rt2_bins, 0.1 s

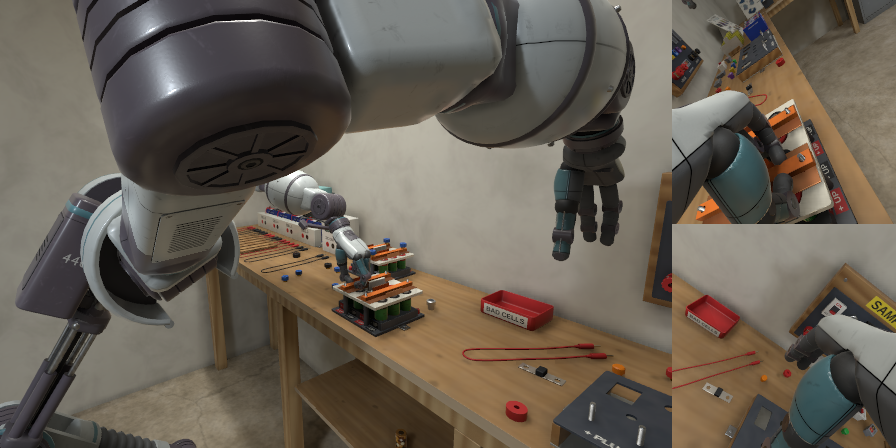R 582 -636 312, 0 0 -100, 100 0 0, 119, tips 21 -14 152, 30 130 154, 6 130 155. L 583 -104 80, 2 -9 -100, -2 100 -9, 4, tips 25 -40 133, 28 -73 135, 9 -55 79. Base. Camera -54 -834 464, 60 77 -20, 78 -62 -3

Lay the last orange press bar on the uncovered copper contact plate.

0 128 128 128 128 128 128 0 128 128 128 128 128 128 128 128 128 128 128 128 128 128 128 255 127 132 130 127 124 130 128 128 128 128 128 128
